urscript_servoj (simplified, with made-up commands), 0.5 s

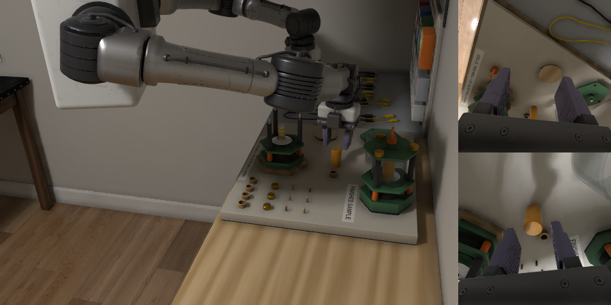R joints 78 2 -104 70 83 -73 6, 538 64 100, 0 -1 -100, 90 -43 0, 42. L joints 64 58 -76 112 75 -87 -31, 467 300 174, 0 0 -100, 99 12 0, 61. Torso joints 533. Base. Camera 339 -1117 728, -6 87 -48, 100 4 -6
right: servoj([1.3567, 0.0313, -1.8129, 1.2131, 1.4515, -1.2750, 0.0960])
right: rq_move(140)
left: servoj([1.1130, 1.0188, -1.3179, 1.9481, 1.3007, -1.5234, -0.5458])
left: rq_move(90)
set_torso([0.533])
set_base([0.000, 0.000, 0.0000])

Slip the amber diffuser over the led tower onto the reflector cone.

right: servoj([1.3320, 0.0226, -1.8196, 1.1884, 1.4364, -1.2591, 0.0869])
set_base([0.000, 0.000, -0.0001])
